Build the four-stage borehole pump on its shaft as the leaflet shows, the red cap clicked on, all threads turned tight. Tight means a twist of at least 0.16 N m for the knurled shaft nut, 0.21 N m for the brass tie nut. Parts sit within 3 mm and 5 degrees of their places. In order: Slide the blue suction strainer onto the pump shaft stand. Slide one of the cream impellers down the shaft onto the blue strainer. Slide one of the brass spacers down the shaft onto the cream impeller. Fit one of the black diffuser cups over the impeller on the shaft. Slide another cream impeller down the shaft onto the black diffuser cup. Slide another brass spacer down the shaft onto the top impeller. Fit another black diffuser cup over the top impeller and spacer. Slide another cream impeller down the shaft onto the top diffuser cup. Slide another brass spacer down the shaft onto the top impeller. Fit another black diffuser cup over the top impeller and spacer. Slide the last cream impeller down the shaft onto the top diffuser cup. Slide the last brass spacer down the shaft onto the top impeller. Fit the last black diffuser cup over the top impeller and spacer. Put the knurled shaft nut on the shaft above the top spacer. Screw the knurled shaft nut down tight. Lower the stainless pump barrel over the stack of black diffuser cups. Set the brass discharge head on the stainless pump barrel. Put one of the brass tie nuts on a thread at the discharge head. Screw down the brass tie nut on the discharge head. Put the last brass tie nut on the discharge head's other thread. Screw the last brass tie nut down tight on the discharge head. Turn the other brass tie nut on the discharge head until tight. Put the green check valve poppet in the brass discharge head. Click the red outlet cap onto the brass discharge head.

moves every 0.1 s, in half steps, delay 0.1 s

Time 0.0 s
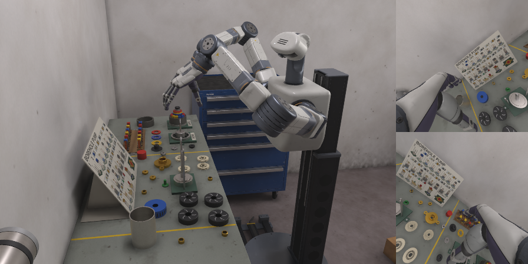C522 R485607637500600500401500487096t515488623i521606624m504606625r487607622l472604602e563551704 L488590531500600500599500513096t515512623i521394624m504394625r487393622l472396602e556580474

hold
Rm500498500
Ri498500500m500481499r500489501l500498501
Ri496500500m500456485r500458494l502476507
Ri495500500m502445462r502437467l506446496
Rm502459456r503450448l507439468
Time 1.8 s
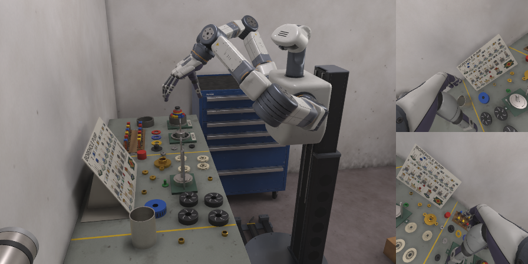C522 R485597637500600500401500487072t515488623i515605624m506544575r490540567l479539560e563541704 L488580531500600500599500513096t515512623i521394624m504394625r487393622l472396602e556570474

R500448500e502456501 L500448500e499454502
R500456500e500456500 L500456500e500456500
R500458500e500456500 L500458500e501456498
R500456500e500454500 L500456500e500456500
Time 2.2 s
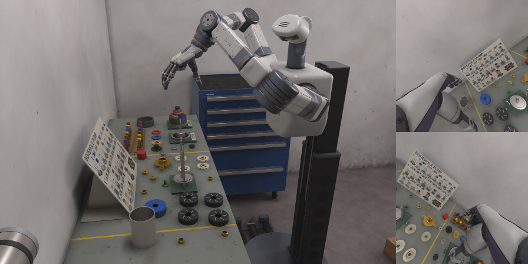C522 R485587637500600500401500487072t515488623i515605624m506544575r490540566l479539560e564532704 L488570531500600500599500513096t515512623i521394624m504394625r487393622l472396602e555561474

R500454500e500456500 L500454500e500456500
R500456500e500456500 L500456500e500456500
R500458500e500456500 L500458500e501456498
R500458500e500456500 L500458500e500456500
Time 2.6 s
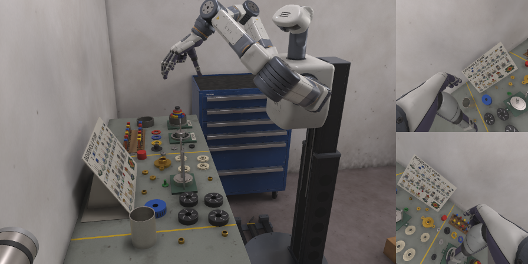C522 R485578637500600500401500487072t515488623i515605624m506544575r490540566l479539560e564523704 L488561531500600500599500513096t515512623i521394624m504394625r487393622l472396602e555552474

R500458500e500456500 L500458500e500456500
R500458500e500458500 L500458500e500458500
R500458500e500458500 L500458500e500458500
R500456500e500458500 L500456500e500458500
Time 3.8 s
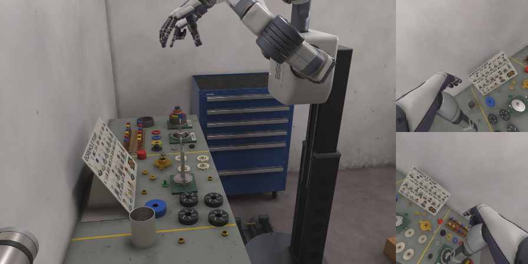C522 R485551637500600500401500487072t515488623i515605624m506544575r490540566l479539560e564496704 L488535531500600500599500513096t515512623i521394624m504394625r487393622l472396602e555526474

R500456500e500456500 L500456500e500456500
R500458500e498458499 L500458500e500458500
R500460500e498458499 L500458500e500458500
R500462500e497458501 L500462500e501460498
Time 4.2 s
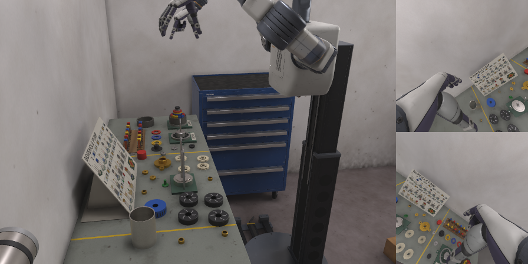C522 R485543637500600500401500487072t515488623i515605624m506544575r490540566l479539560e564488704 L488526531500600500599500513096t515512623i521394624m504394625r487393622l472396602e555517474

R500470500e497458501 L500470500e502462496
R500478500e497468501 L500480500e502472496
R500488500 L500488500
R500496500 L500496500
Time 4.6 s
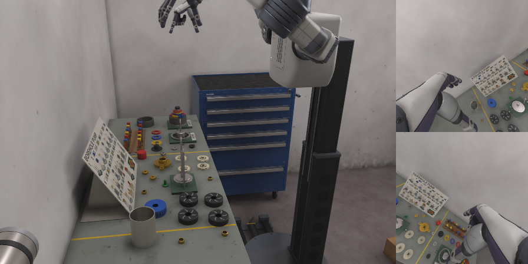C522 R485538637500600500401500487072t515488623i515605624m506544575r490540566l479539560e563481704 L488521531500600500599500513096t515512623i521394624m504394625r487393622l472396602e556511473

hold
hold
hold
hold
B500502501
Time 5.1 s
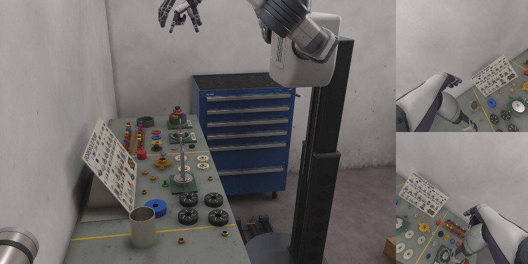C522 R485538637500600500401500487072t515488623i515605624m506544575r490540566l479539560e563481704 L488521531500600500599500513096t515512623i521394624m504394625r487393622l472396602e556511474

B500508503
B500517505
B500527508
B500535512
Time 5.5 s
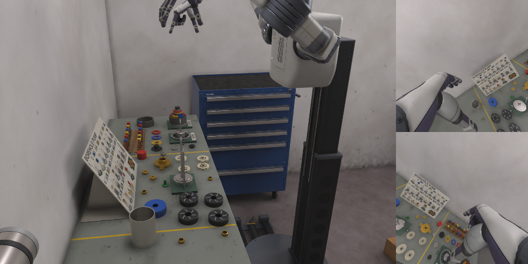C522 R485538631500600499401500486072t515488623i515605624m506544575r490540566l479539560e563481697 L490521525500600500599500515096t515512623i521394624m504394625r487393622l472396602e558511467

B500544515
B501551517
B502557518
B503562520
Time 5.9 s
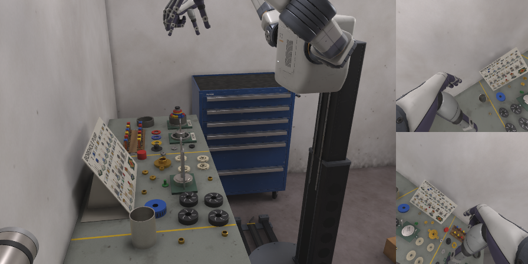C522 R487538603500600500402500481072t515488623i515605624m506544575r490540566l479539560e560481674 L496521497500600500598500519096t515512623i521394624m504394625r487393622l472396602e567511444

B504567522
B505570523
B507572524
B508572524
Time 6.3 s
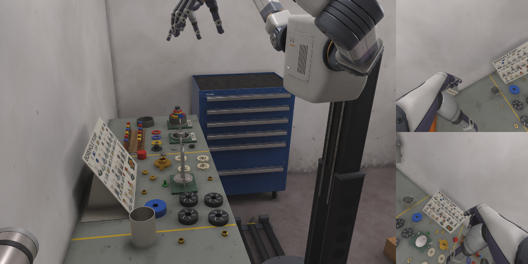C522 R488538565500600500403500474072t515488623i515605624m506544575r490540566l479539560e557481642 L505521461500600500597500526096t515512623i521394624m504394625r487393622l472396602e579511412

B509572524
B510570523
B511567522
B511562521
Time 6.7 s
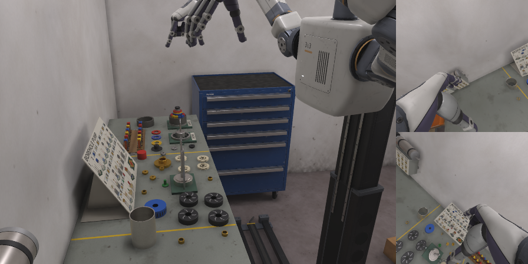C522 R491538527500600500405500468072t515488623i515605624m506544575r490540566l479539560e555481608 L515521423500600500595500532096t515512623i521394624m504394625r487393622l472396602e592511380

B511556519
B510550517
B509543514
B509535512
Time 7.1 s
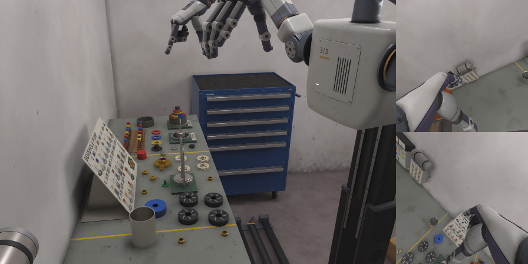C522 R494538497500600500407500463072t515488623i515605624m506544575r490540566l479539560e553481582 L522521395500600501593500537096t515512623i521394624m504394625r487393622l472396602e602511357

B507526509
B504518506
B502509503
hold
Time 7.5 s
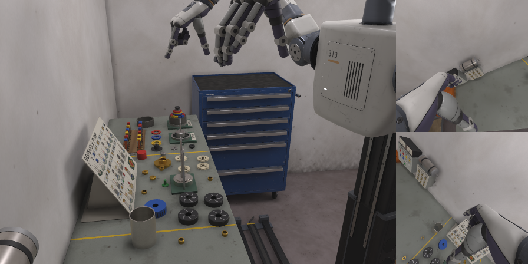C522 R494538486500600500408500461072t515488623i515605624m506544575r490540566l479539560e552481572 L525521385500600501592500539096t515512623i521394624m504394625r487393622l472396602e605511348

hold
hold
hold
hold
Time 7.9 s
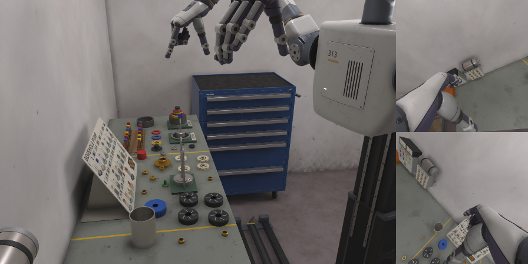C522 R494538488500600500408500461072t515488623i515605624m506544575r490540566l479539560e552481573 L525521387500600500592500539096t515512623i521394624m504394625r487393622l472396602e605511348

hold
hold
hold
hold
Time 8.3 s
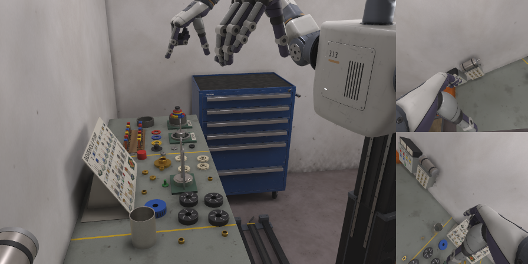C522 R494538487500600500408500461072t515488623i515605624m506544575r490540566l479539560e552481572 L525521385500600500592500539096t515512623i521394624m504394625r487393622l472396602e605511348

hold
R496500505500502500500
R489500511497504501500
R482500523497508503500
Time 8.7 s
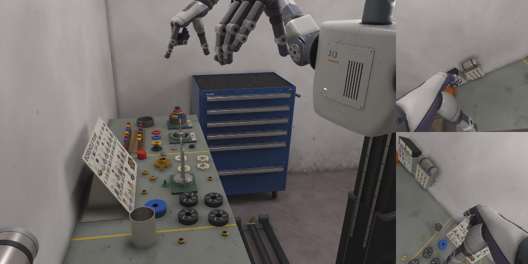C522 R493538488500600499407500463072t515488623i515605624m506544575r490540566l479539560e552482573 L525521386500600500592500539096t515512623i521394624m504394625r487393622l472396602e605511348

R474502537494512504500e499526530
R464504552493516506500e497538540
R456508564491520505500e498548547
R450512575489522506500e501554550
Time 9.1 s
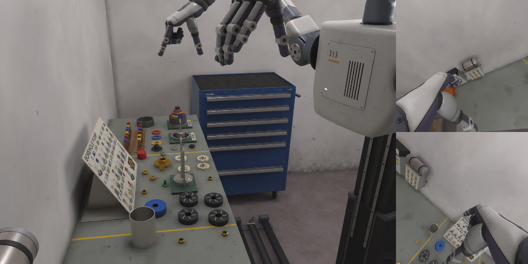C522 R487539498496600495404495473072t515488623i515605624m506544575r490540566l479539560e552489580 L525521386500600500592500539096t515512623i521394624m504394625r487393622l472396602e605511348

R450518581489526506500e501562555
R447528586488530508500e501574556
R447538593486532507500e501584555
R448550595487532505500e504594554
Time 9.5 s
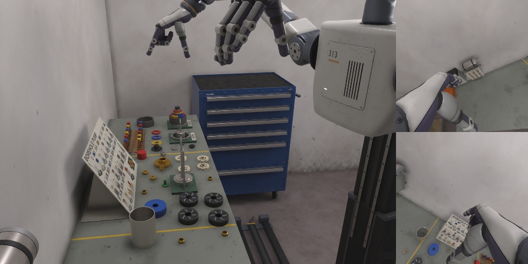C522 R476544515490599487401489493072t515488623i515606624m506544575r490540566l479539560e552504592 L525521386500600500592500539096t515512623i521394624m504394625r487393622l472396602e605511348

R452562595485534505500e504604549
R456574590485534505500e504614543
R460586581486536503500e505620536
R467594569487534501500e500624522
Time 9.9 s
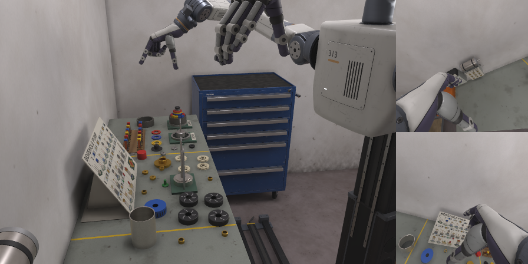C522 R466558533483596479402487517072t515488623i515606624m506544575r490540566l479539560e553526601 L525521386500600500592500539096t515512623i521394624m504394625r487393622l472396602e605511348

R473602556485534500500e503626514 Le500500500
R478606543485532500500e507624505
R484608524486530503500e502626490
R491610511487528501500e504626480
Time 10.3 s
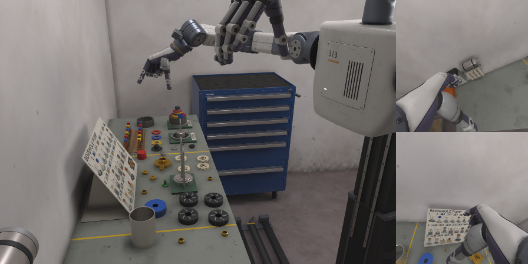C522 R461579542478594473409490540072t515488623i515606624m506544575r490540566l479539560e554552602 L525521386500600500592500539096t515512623i521394624m504394625r487393622l472396602e605511348

R494604493487526501500e503620471
R497596481487524499500e502610464
R500588470489520500500e500602457
R503580460488518502500e502594453
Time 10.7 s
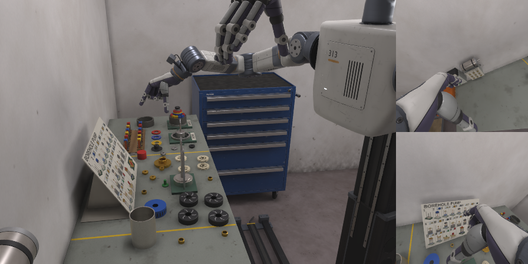C522 R460599539473591469417495555072t515488623i515606624m506544575r490540566l479539560e555575595 L525521386500600500592500539096t515512623i521394624m504394625r487393622l472396602e605511348

R506570455488516502500e503584451
R506560453491514501500e503574451
R506548453491512501500e501564451
R506538455493510501500e502552458
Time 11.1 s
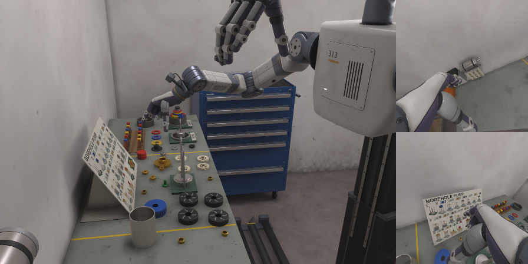C522 R461612529469588465423498564072t515488623i515606624m506544575r490540566l479539560e555591585 L525521386500600500592500539096t515512623i521394624m504394625r487393622l472396602e605511348

R507530462493508501500e503542462
R505522467495506502500
R503514477
R503508488
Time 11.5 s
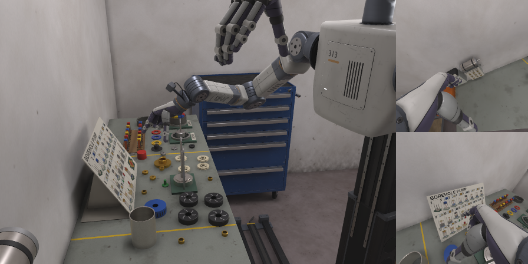C522 R462616522466587463426500567072t515488623i515606624m506544575r490540566l479539560e555598579 L525521386500600500592500539096t515512623i521394624m504394625r487393622l472396602e605511348

R502504496
hold
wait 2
R500520500t500503501i500497501
R500546500t500516504i500485504m500500498r500500498l500500498
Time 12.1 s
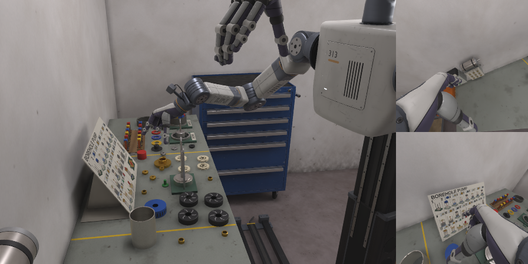C522 R462617522466587463426500567072t515488623i515605624m506544575r490540566l479539560e556598578 L525521386500600500592500539096t515512623i521394624m504394625r487393622l472396602e605511348

R500576500t500504501i500496501m500500499r500500499l500499500
R500596500t500518503i500482503m500500498r500500498l500500499
R502610501t500495499i500505499m500500501r500500501l500500501
R503612499e527528481
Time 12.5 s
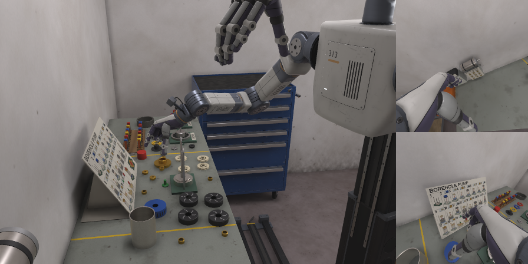C522 R462633522467587463426500567051t515501626i515591627m506544573r490540565l479539559e561604576 L525521386500600500592500539096t515512623i521394624m504394625r487393622l472396602e605511348

R501614498e522528477
R500614500e520528473
R500614500e518530466
R500610500e513528462
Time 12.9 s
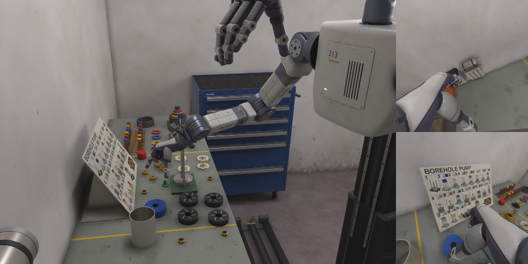C522 R462656522467587463426500567065t515492624i515601625m506544574r490540566l479539560e565609570 L525521386500600500592500539096t515512623i521394624m504394625r487393622l472396602e605511348

R500608500e510528461
R500600500e505524461
R500576500e503518467
R502554501500502500500e502512475
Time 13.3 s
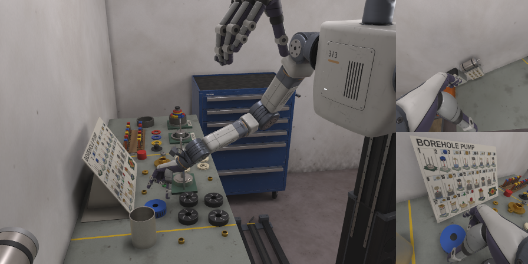C522 R462677522467587463426500567065t515492624i515601625m506544574r490540566l479539560e566614562 L525521386500600500592500539096t515512623i521394624m504394625r487393622l472396602e605511348

R500526500
hold
hold
hold
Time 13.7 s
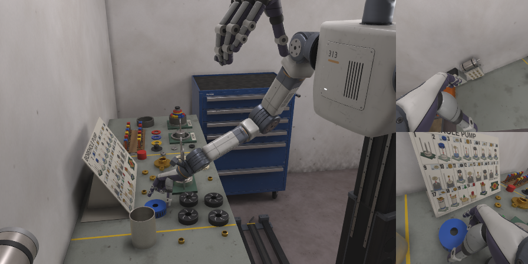C522 R462682521466587463426500568065t515492624i515601625m506544574r490540566l479539560e566615561 L525521386500600500592500539096t515512623i521394624m504394625r487393622l472396602e605511348

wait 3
R499512502
R499524502t500505500i500496500
R499532502
R500528500t500504500i500496500
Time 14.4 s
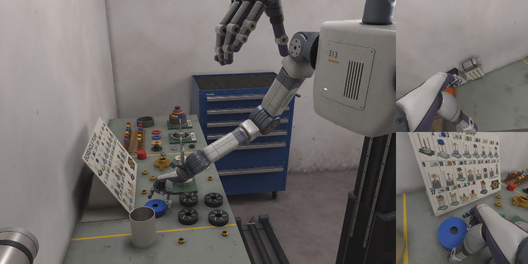C522 R462686522466587463426500568059t515496625i516597626m506544574r490540566l479539560e566616559 L525521386500600500592500539096t515512623i521394624m504394625r487393622l472396602e605511348

R500518500t500503501i500496501
Rt500510501i500489501m500500497r500500497l500500498
Rt500503500i500497500m500500499r500500499l501500500
Rt500507500i500494500m500500498r500500498l501500499
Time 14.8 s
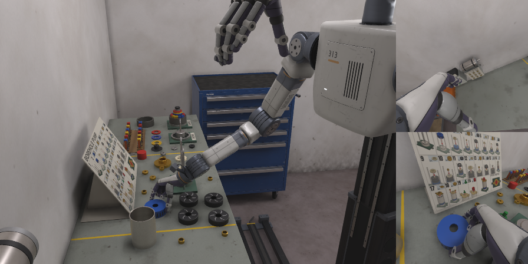C522 R462689522466587463426500568051t515502625i515591626m506544573r490540565l479539558e566617557 L525521386500600500592500539096t515512623i521394624m504394625r487393622l472396602e605511348

Rt501516500i501485500m500500497r500501498l500500498
Rt501524500i501476500r500500497l500500497
Rm500500497r500500497
Rt501525498i501475498m500500497r500500497l501501498
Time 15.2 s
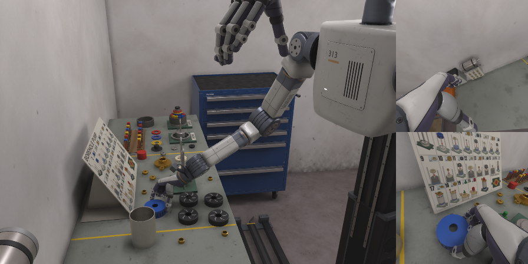C522 R462688522466587463426500568047t515504625i515589627m506544570r490540562l479539556e566617557 L525521386500600500592500539096t515512623i521394624m504394625r487393622l472396602e605511348

Rt502525498m500500497r500500497l501501498
R500500500m500500497l501501498
Rm500500497r500501497l500500498
R500490500
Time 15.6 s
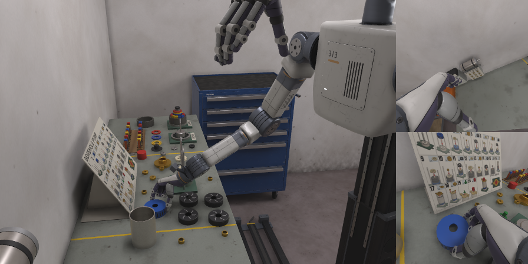C522 R462688522466587463426500568047t515504625i515588626m506544566r490540559l479540553e566617557 L525521386500600500592500539096t515512623i521394624m504394625r487393622l472396602e605511348

R500476500m500501497r500501498l500501498
R499452502
R499426502r500501499e501482539
R505406509500504500500e506476548
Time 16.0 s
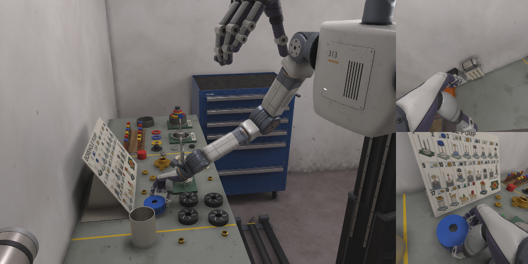C522 R462680522466587464426500568048t515504625i514588626m506545563r490542557l479541552e567615562 L525521386500600500592500539096t515512623i521394624m504394625r487393622l472396602e605511348

R515398521500512500500e513478548
R522396535498520499500t501525498r499501499l500501499e520480545
R529400546498526499500e522482541
R531402552500528500500e522482535
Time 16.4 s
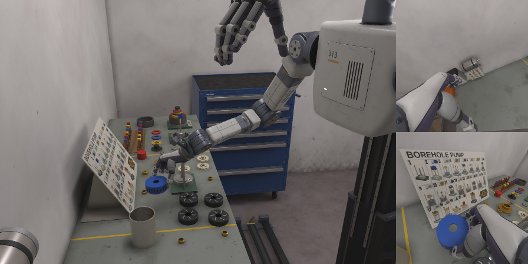C522 R466659528462587468435500576048t515504625i514588626m506545563r490543556l478542551e570610571 L525521386500600500592500539096t515512623i521394624m504394625r487393622l472396602e605511348

R533406552500530500500e520484530
R532406554500530500500e516486528
R533410557500530500500e514486525
R535412562500532500500e514486525
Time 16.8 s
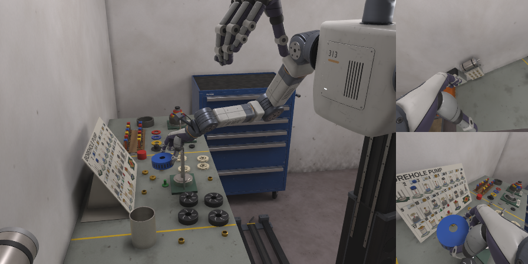C522 R473640539456587476452500588048t514504625i514588626m506545563r490543556l478542551e574607577 L525521386500600500592500539096t515512623i521394624m504394625r487393622l472396602e605511348

R537418567500532500500e514484523
R543432574500532500500e523486522
R546450582500532500500e534486523
R548482584500530500500e546492519
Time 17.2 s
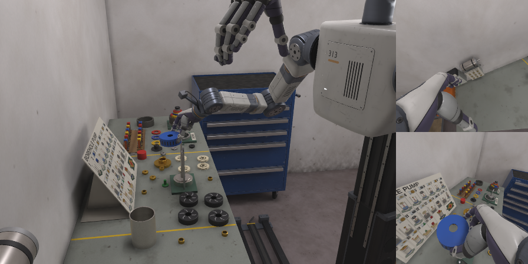C522 R481626554452587486472501596048t514504625i514588626m506545563r490543556l478542551e579604582 L525521386500600500592500539096t515512623i521394624m504394625r487393622l472396602e605511348

R543518578502526501500e555498514
R534554559502520501500e553504502
R521580539500512500500e542510491
R510582517500506500500e529512486
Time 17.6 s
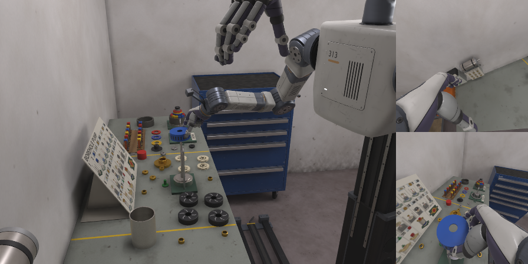C522 R488635567450586493486500599048t514504625i514588626m506545563r490543556l478542551e589605583 L525521386500600500592500539096t515512623i521394624m504394625r487393622l472396602e605511348

R504566506
R500538500
R500518500
hold
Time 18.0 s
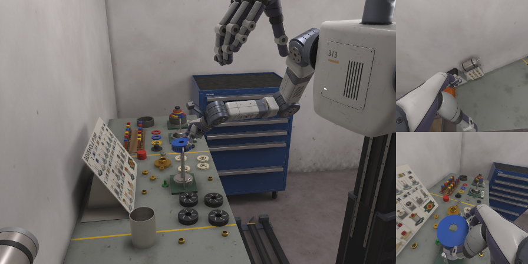C522 R488644568450587493487500599048t514504625i514588626m506545563r490543556l478542551e591607581 L525521386500600500592500539096t515512623i521394624m504394625r487393622l472396602e605511348

hold
R500498500
hold
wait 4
R502504501500500504500
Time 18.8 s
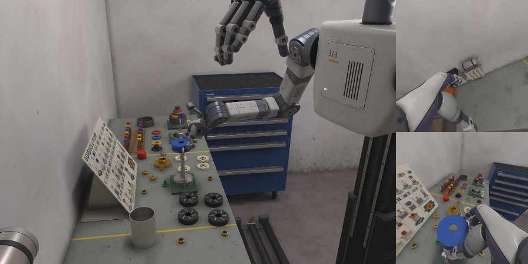C522 R488644568450587493487500599048t514504625i514588626m506545563r490543556l478542551e591607581 L525521386500600500592500539096t515512623i521394624m504394625r487393622l472396602e605511348

R506510500501500509500
R506522500
R504532502500500504500
R500546500e506508492
